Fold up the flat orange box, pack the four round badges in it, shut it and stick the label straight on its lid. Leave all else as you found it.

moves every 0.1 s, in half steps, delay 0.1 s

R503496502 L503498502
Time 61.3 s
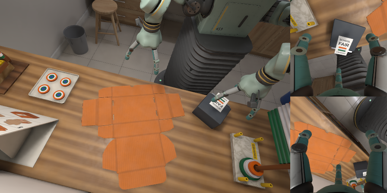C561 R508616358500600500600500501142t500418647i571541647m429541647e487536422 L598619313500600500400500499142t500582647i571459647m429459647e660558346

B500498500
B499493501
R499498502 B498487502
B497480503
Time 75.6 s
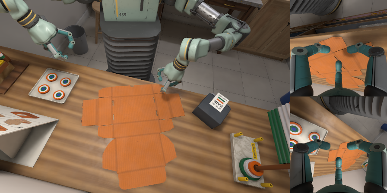C561 R424619360541591503590460485046t500469633i527515633m473515633e347589401 L534648346479598497597521514046t500531632i527484633m473484633e605594386

R532474510495482514500e529476445
R527476510494482515500e526472450
R523476509494484515500e528468454
R520476509494484515500e527466458
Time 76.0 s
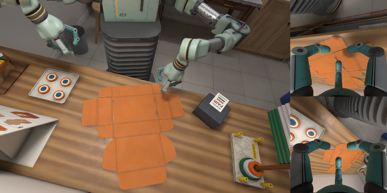C561 R430615362531595504595469498046t500469633i527515633m473515633e353584389 L534648346479598497597521514046t500531632i527484633m473484633e605595386

R516476509494486515500e529462462
R513476509493488517500e526462467
R510476510493490517500e525460471
R509480509494492515500e521462478
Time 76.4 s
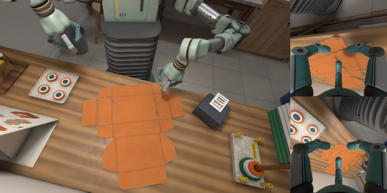C561 R431612363522598503597478506046t500469633i527515633m473515633e356578384 L534648346479598497597521514046t500531632i527484633m473484633e605595386

R507480507495492514500e521464481
R503480507495494514500e519466484
R503482507495494514500e518468486
R501484506495496511500e517470490
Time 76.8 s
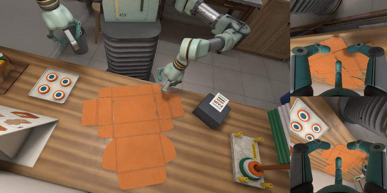C561 R432608364512599500599488512046t500469633i527515633m473515633e360570380 L534648346479598497597521514046t500531632i527484633m473484633e605595386

R501486506495496511500
R501488506496498509500
R501490506497498508500
R500492503
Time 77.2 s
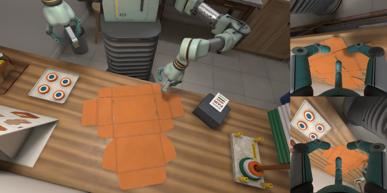C561 R432606364505600498599495514046t500469633i527515633m473515633e363566379 L534648346479598497597521514046t500531632i527484633m473484633e605595386

hold
R500494503499500502500
R500496503
hold
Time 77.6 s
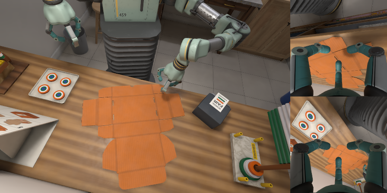C561 R432606364504600497599496514046t500469633i527515633m473515633e363565378 L534648346479598497597521514046t500531632i527484633m473484633e605595386

hold
R526524474502500494500
R551548445504500491500
R569566424505500489500e542532441
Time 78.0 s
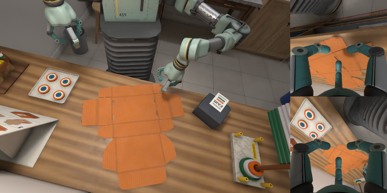C561 R434608362506600498599494514046t500469633i527515633m473515633e363566378 L534648346479598497597521514046t500531632i527484633m473484633e605595386

R572570419504500488500
R569574424502500487500
R561582431502500487500
R553592439504500488500
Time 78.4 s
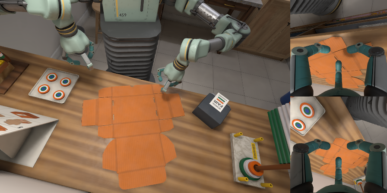C561 R447622347513599501598487514046t500469633i527515633m473515633e372572367 L534648346479598497597521514046t500531632i527484633m473484633e605595386

R547602448503500490500
R540610457501500491500
R531608466
R518574481
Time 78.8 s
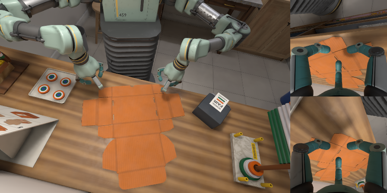C561 R456641337519598503597480514046t500469633i527515633m473515633e378584360 L534648346479598497597521514046t500531632i527484633m473484633e605595386

R507534493500500497500
hold
hold
hold
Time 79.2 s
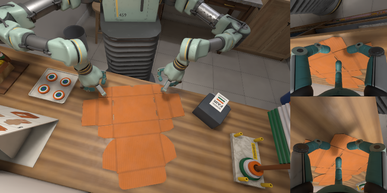C561 R457648335521598503597479514046t500469633i527515633m473515633e379590359 L534648346479598497597521514046t500531632i527484633m473484633e605595386

R500512503 L499514502
R502528501 L496530502
R503540502 L492542504
R503540502 L492540504
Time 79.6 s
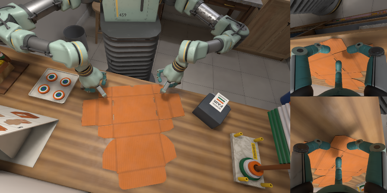C561 R457651335521598503597479514046t500469633i527515633m473515633e379592359 L534651346479598497597521514046t500531632i527484633m473484633e605596386

R502536504 L493536503
R502528504 L496528502
R502516501 L499516502
L499506502
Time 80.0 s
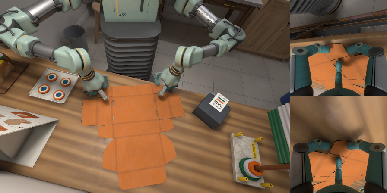C561 R458658335521598503597479514046t500469632i527515633m473515633e380596359 L533658346479598497597521514046t500531632i527484633m473484633e604601386

hold
Lt500501501
R502502501
R503502502t500498502 Lt500501502
R510502503 L492500501
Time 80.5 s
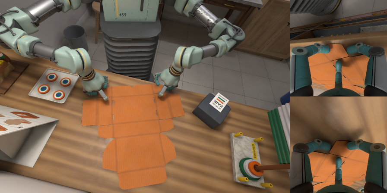C561 R458658335520598503597479514046t500470632i527515633m473515633e380596359 L532658346480598497597521514046t500531631i527484633m473484633e604601386

R517500504 L483500500
R517502504 L477500498t500501502
R512502504 L480500498
L486490500500500500500
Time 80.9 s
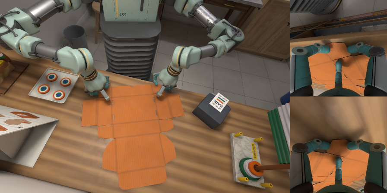C561 R460658335520598503597480514047t500467632i527515633m473515633e382596357 L530658346480598497597520514048t500534633i527484633m473484633e602601384

Rt500501502 L490480500
L490468500t500496500
Rt500503502 L486458500t500494498
L478456499t500492497
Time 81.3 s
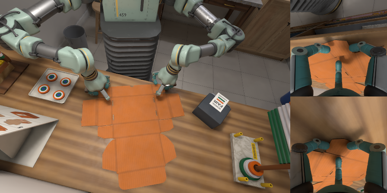C561 R460658335520598503597480513048t500467633i527515633m473515633e382596357 L529653345480598497597520515051t500537636i527484633m473484633e601599382

L470456498t500491497
Rt500504501 L462462498t500489496
L456470496499500504500t500488496
L447486495498502513500t500487496
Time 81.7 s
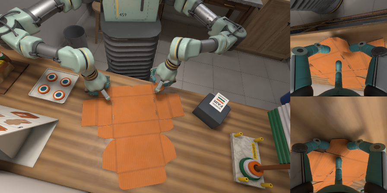C561 R460658335520598503597480514048t500466633i527515633m473515633e382596357 L525646345481598497597519515050t500536634i527484633m473484633e598595380

Rt500505500 L441498493497502522500t500489498e487524491
Rt500505500e504500498 L441506493498500528500t500495502e492536497
Rt500505500 L446506493498500528500t500502506e491544499
L450502494498500528500t500506507
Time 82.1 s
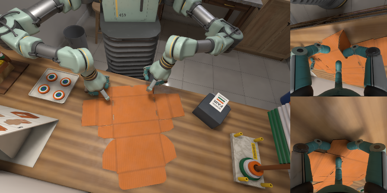C561 R460658335520598503597480514045t500470632i527515633m473515633e382596357 L515645343470595496594531514041t500522629i527484633m473484633e595596377

L456502496494500525500t500506504
Rt500500501 L460508498495500524500t500506503
Rt500499501 L467514498495500524500
L474520499496500527500t500503501
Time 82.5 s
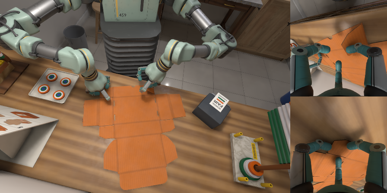C561 R460658335520598503597479514044t500472632i527515633m473515633e382595357 L506646342455589493588545513046t500530634i527484633m473484633e594605378

Rt500498502 L481524499494500530500t500502500
Rt500497502 L488524499495500528500t500502500
Rt500496502 L493522500495500524500
Rt500496502 L496516502498500516500
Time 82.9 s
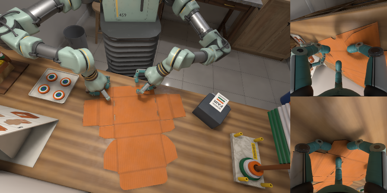C561 R460658335520598503597479514045t500471632i527515633m473515633e382596357 L502650341440580491579560512047t500532634i527484633m473484633e596615382

L496518502
R505502503t500497502
R508500503 L492518501
R508492503
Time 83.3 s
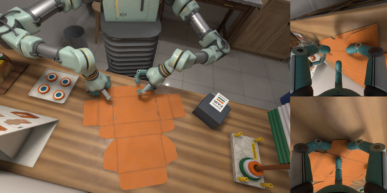C561 R461658336520598503597479514046t500468633i527515633m473515633e383596357 L503650341438578490577563511045t500529633i527484633m473484633e597618385

R505482503
R505468503t500501501
R509458504
R517456504t500503499
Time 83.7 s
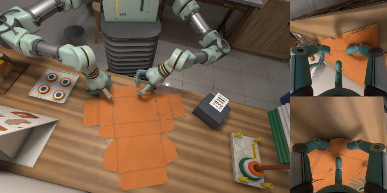C561 R462654336521598503597479514048t500465635i527515633m473515633e383594356 L503650341439579491578562512045t500529632i527484633m473484633e597618384

R524458505t500504499
R533464506
R539470508t500506499
R547484509503500490500t500508499
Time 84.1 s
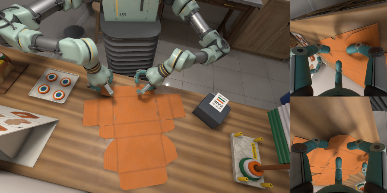C561 R466647336520598503597479513050t500463636i527515633m473515633e386590355 L503650341439579490578562512046t500530633i527484633m473484633e597618384

R555496509502500480500
R561504511505498472500t500510499
R564512511505498472500t500506503
R556516510505500472500t500498506 Lt500502502
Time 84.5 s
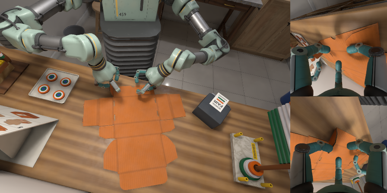C561 R475643338530595504594469514040t500478627i527515633m473515633e389591353 L503650341439579490578562511046t500530633i527484633m473484633e597618384

R547516509505500472500t500494505
R537512507504500473500t500497501
R531516505503500475500t500497500
R525522503504500473500t500497500
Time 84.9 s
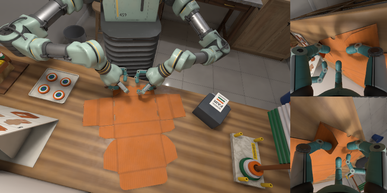C561 R484646339545589507588454513044t500472634i527515633m473515633e390600353 L503651341439579490578562512045t500529632i527484633m473484633e597618384

R519524504504500471500t500497500
R510524503504500471500 L492512501
R506520502503500475500 L492508501
R502514501503500485500 L492506501
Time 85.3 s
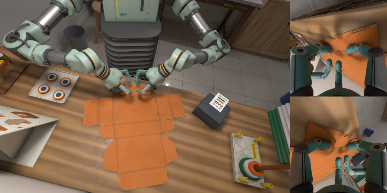C561 R488650340560580509579440512046t500469634i527515633m473515633e387609356 L503650341439578491578562512045t500529633i527484633m473484633e597618384

Rt500498501
hold
hold
R502498501498500506500 L496502502501500496500
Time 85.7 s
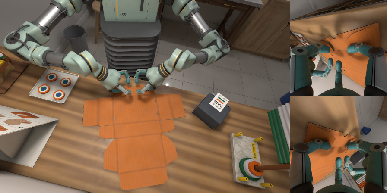C561 R488650340562578509577437511046t500470633i527515633m473515633e385612358 L503650341438578491577563512047t500531634i527484633m473484633e597618384

R498488499497500515500 L502490501502500487500
R485466487495500531500 L517468493505500469500t500501501
R469448471493500544500 L538448481506500457500
R461446445492500546500 L554446458507500456500t500500499
